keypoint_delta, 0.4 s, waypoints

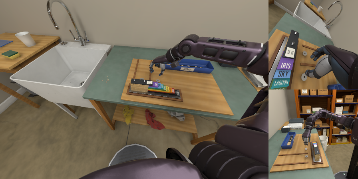R 125 341 392, 1 100 -1, -79 1 62, 38, tips 12 15 104, 20 65 105, 5 65 106, -8 34 55, -18 33 50. Base. Camera 1304, 0 79 62, 100 0 0

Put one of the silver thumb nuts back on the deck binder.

R528558514505501524493500478t500500500i500500500m500500500r500500500l500500499 B500500500
